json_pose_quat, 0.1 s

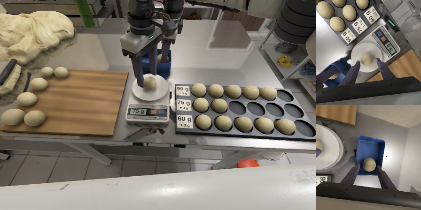R 659 -69 64, 23 8 -97, 97 -13 22, 64. L 486 9 90, 0 0 -100, -79 61 0, 64. Base. Head -4 56. Camera 141 -5 418, 56 -4 -83, -7 -100 0
{"right": {"position": [0.659, -0.069, 0.064], "rotation": [0.046, 0.743, 0.658, 0.113], "gripper": 0.064}, "left": {"position": [0.486, 0.009, 0.090], "rotation": [0.001, 0.442, -0.897, 0.000], "gripper": 0.064}, "base": [0.000, 0.000, 0.000], "head": [-0.069, 0.977]}

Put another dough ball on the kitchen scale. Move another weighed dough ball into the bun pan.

{"right": {"position": [0.632, -0.058, 0.086], "rotation": [0.041, 0.712, 0.695, 0.097]}, "left": {"position": [0.475, 0.046, 0.102], "rotation": [0.001, 0.442, -0.897, -0.001]}, "head": [-0.069, 0.976]}
